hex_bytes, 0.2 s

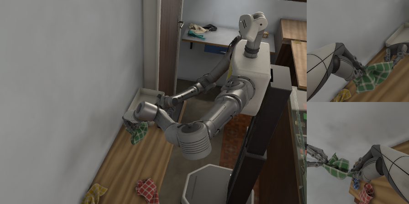R -35 1131 1077, 0 -3 -100, -96 27 -1, 0, tips 17 44 135, 28 51 135, 7 52 136, -12 51 131. L -85 1026 980, 8 99 11, 81 0 -58, 0, tips 17 -42 135, 26 -54 136, 6 -54 136, -12 -52 131. Base. Camera 1371, 1 66 75, 100 -1 0

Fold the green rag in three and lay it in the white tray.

8537C878379265C797FFF80080080080180E80880080080080080080080680E7FC8178387C5FFF800800800800800800800800800800800800800800800
